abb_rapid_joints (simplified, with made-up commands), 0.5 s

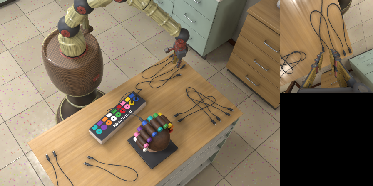R joints -25 32 18 80 9 49 -33, 629 310 979, -3 11 -99, -78 61 9, 24. Torso joints 260. Base. Camera 1104 -831 2437, -30 46 -83, 82 58 2
MoveAbsJ [-24.6,32.3,17.6,79.9,8.5,49.1,-32.6], v10, fine, tool0;
g_MoveTo 23.9;
Set_torso [259.6];
Set_base [0.0,0.0,0.0];

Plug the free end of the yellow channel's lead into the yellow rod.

MoveAbsJ [-26.5,38.6,19.6,76.7,0.9,43.4,-32.9], v200, fine, tool0;
